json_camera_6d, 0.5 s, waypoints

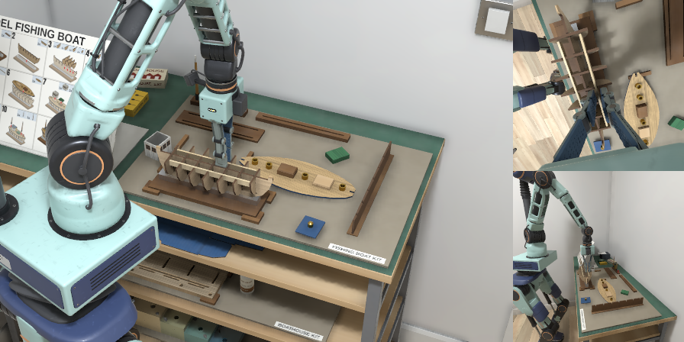R -71 -34 1774, 0 77 64, 38 -59 71, 12. Camera 2017, 0 -77 -64
{"arm": {"position": [-0.071, -0.034, 1.774], "rotation": [-0.925, -0.246, 0.290, 0.381, -0.593, 0.709], "gripper": 0.012}}

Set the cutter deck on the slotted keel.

{"arm": {"position": [-0.071, -0.040, 1.768], "rotation": [-0.925, -0.246, 0.290, 0.381, -0.594, 0.709], "gripper": 0.012}}
